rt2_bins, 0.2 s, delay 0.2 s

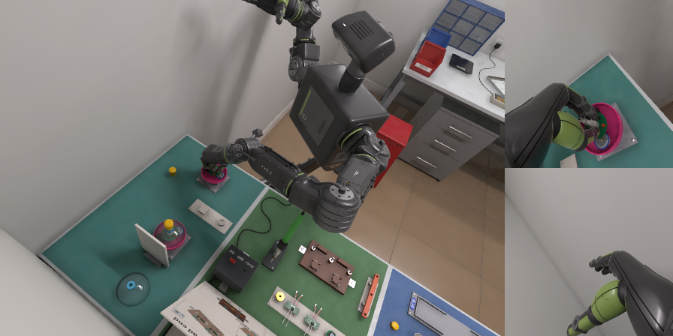R 340 -97 568, 71 70 5, 62 -65 43, 96, tips 15 -12 123, 21 106 124, 4 106 125, -13 107 122, -28 104 102. L 456 17 73, 1 -1 -100, -59 80 -1, 7, tips 15 -31 124, 24 -54 125, 6 -54 125, -10 -42 56, -22 -42 51. Base. Camera 682 552 856, -36 -50 -79, -91 36 19

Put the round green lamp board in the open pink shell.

0 128 128 128 128 128 128 0 128 128 128 128 128 128 128 128 128 128 128 128 128 128 128 128 128 128 128 128 128 209 128 132 128 128 124 128 128 124 128 128 128 128 128 128 128 128 128 128
